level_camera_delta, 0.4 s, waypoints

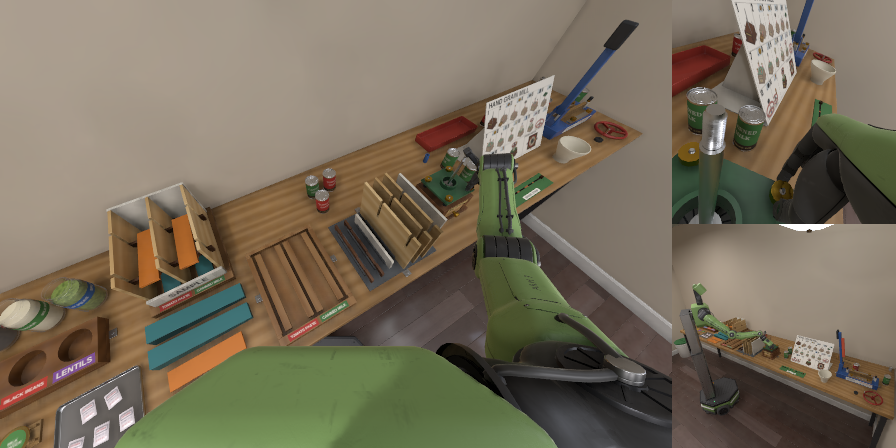R 483 606 542, -11 97 20, 88 0 47, 7, tips 9 31 123, 16 62 125, 7 45 63, -10 43 56. Base. Head 0 58. Camera 736, 0 85 53, 100 0 0

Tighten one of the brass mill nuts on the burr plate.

R500500498506509504493t516532485i505469485m500500500r500500500 B500500500
